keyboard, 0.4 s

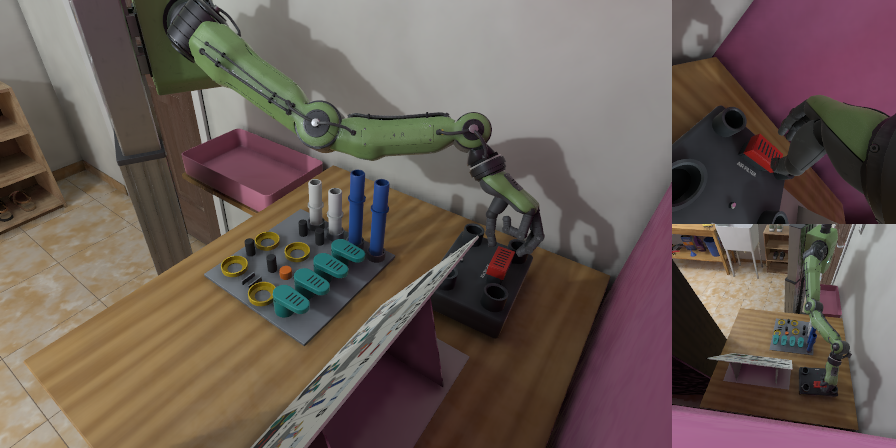R 329 522 613, -9 94 -33, 83 -11 -55, 39, tips 15 20 124, 24 74 125, 6 73 125, -10 40 65. Base. Camera 662, 0 61 79, 100 0 0

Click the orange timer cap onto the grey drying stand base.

> d1 r7 w8 k1 q1 j1 thumb 0 -2 0 index 0 1 0 middle 0 1 0
